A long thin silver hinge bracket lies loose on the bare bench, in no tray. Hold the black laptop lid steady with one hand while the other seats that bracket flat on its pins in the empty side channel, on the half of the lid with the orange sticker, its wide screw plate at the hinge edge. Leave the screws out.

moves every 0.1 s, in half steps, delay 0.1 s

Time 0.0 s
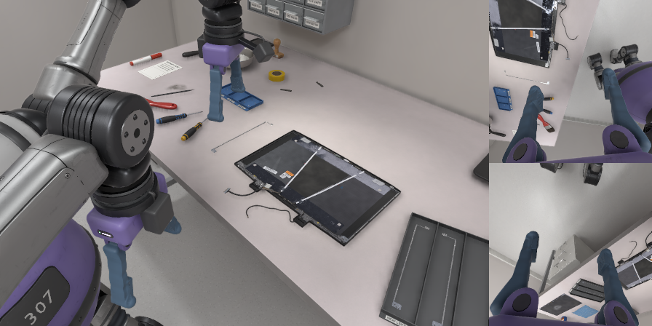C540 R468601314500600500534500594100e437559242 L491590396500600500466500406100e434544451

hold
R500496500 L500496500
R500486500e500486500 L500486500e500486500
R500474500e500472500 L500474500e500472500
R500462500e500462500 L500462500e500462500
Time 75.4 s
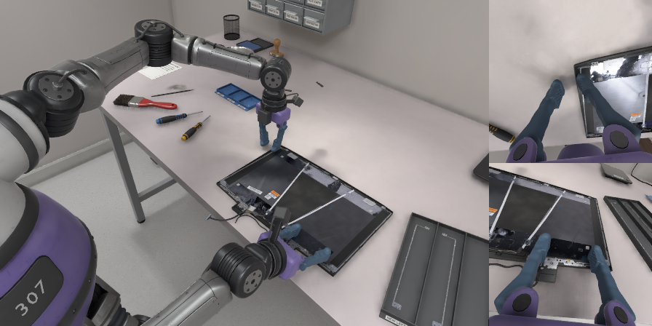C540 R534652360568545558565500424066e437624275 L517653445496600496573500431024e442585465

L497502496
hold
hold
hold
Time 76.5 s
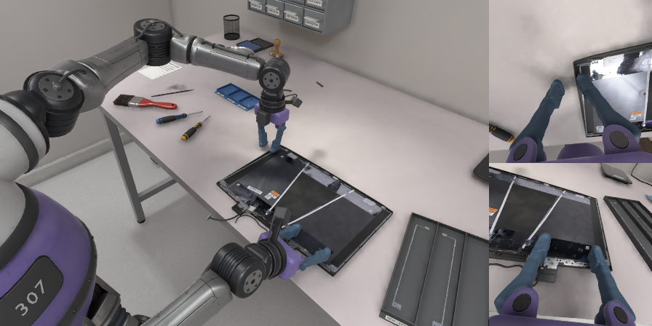C540 R534652360568545558565500424066e437624275 L516653444496600496573500431024e442584465

L502500500
L502498500
L495494493
L484490486
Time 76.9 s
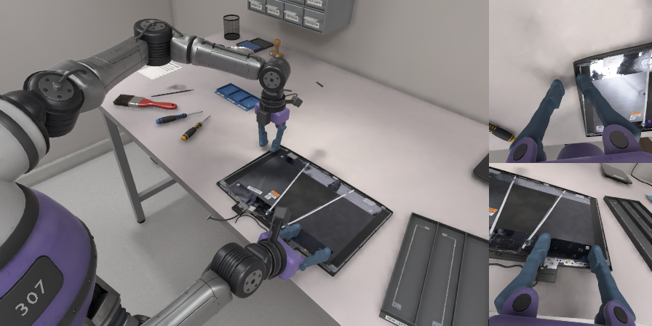C540 R534652360568545558565500424066e437624275 L516653444496600496573500431024e442585465

L466494468
L449500453
L442502446e472484511
L442500445e473488509
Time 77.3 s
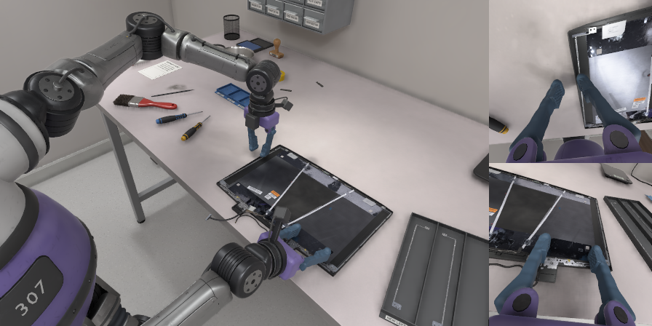C540 R534652360568545558565500424066e437624275 L507652436496600497573500431024e437581466

L442500445
L440502446
L442502446
L444502447
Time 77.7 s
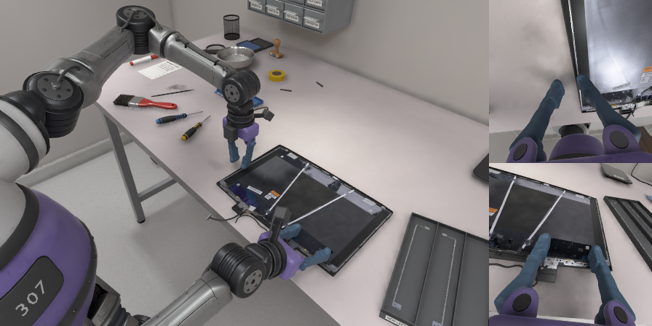C540 R534652360568545558565500424066e437624275 L494652423497600497573500431024e432578468

L458504463
L476506479
L491508491
L498508498
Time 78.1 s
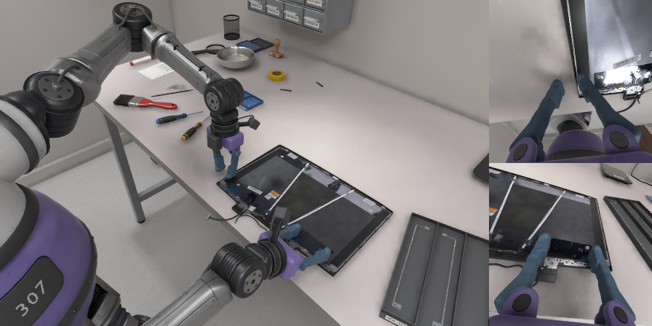C540 R534652360568545558565500424066e437624275 L486653416497600496573500432024e430576468

L502506500
L502504500
hold
hold
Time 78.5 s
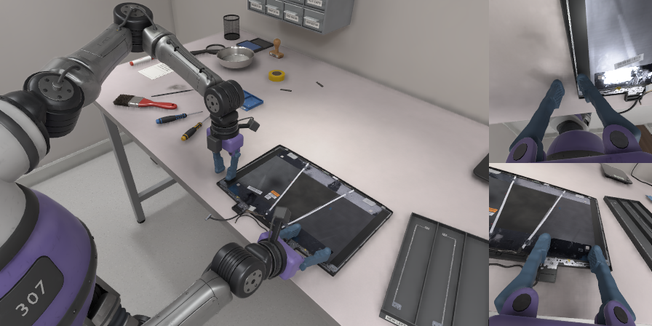C540 R534652360568545558565500424066e437624275 L486653416496600496573500431024e430576468

hold
L500502502
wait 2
L500502502
hold
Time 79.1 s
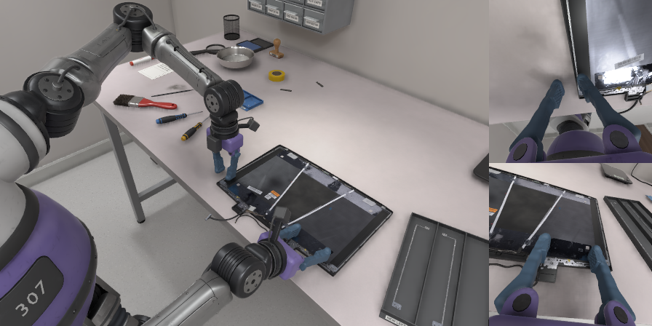C540 R534652360568545558565500424066e437624275 L486654416496600496573500431024e430576468

hold
hold
L502502498
L508500501
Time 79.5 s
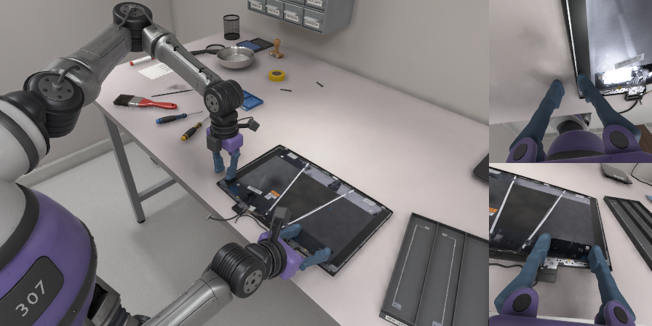C540 R534652360568545558565500424066e437624275 L486653416496600496573500431024e430576468

L528500518
L544500532
L533502524
hold
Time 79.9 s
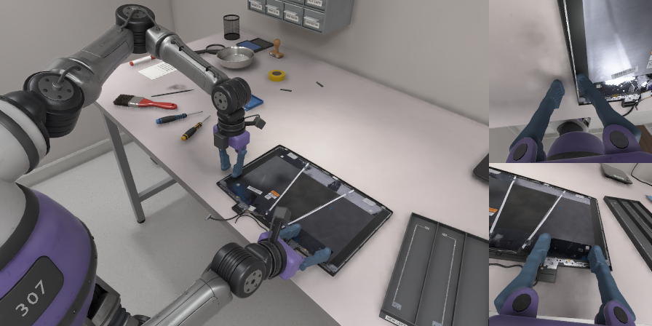C540 R534652360568545558565500424066e437624275 L491653419496600496573500432024e432577468

L502502500
L500504500
hold
L500502502
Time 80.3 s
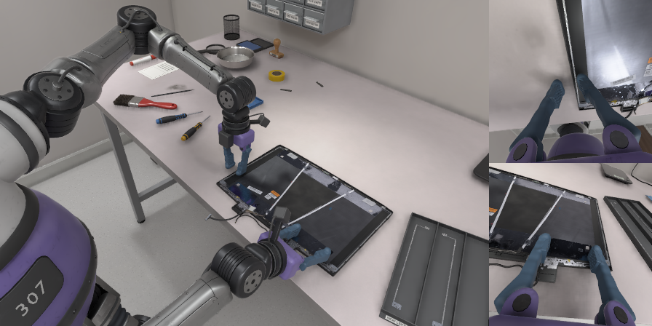C540 R534652360568545558565500424066e437624275 L493654421496600496573500431024e432578468

hold
L498502502
L498500502
L498500502
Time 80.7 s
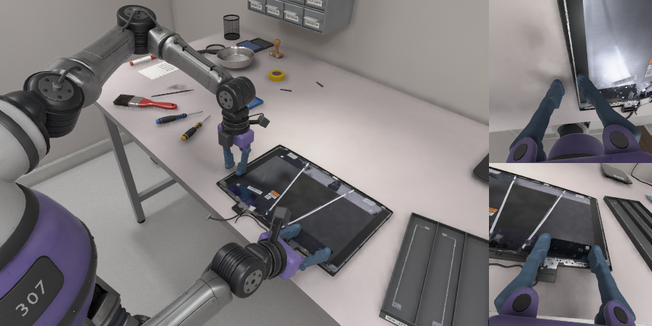C540 R534652360568545558565500424066e437624275 L492654421496600496573500431024e432577468

L500502502
hold
hold
hold
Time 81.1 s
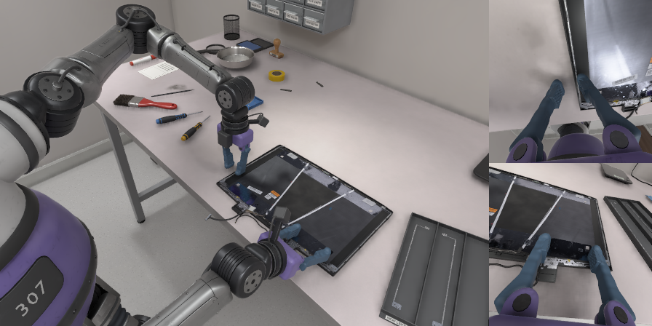C540 R534652360568545558565500424066e437624275 L492654421497600496573500431024e431577468

hold
hold
L502502500
L502502498
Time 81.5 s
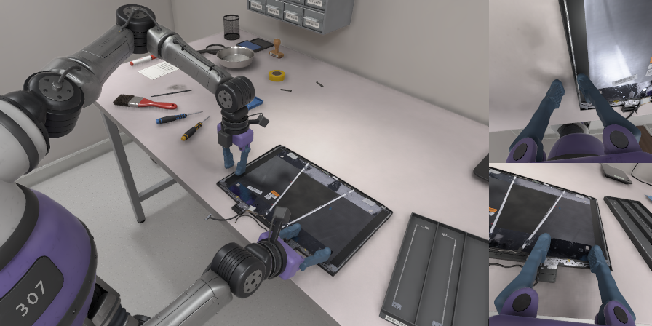C540 R534652360568545558565500424066e437624275 L492654421496600496573500431024e431577468

hold
L502500498
L506500499
L517498508
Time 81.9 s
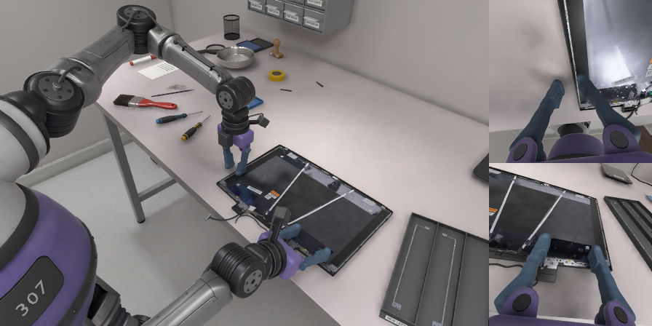C540 R534652360568545558565500424066e437624275 L492654421496600496573500431024e432578468

L532498522
L550498538
L562500554
L567502561
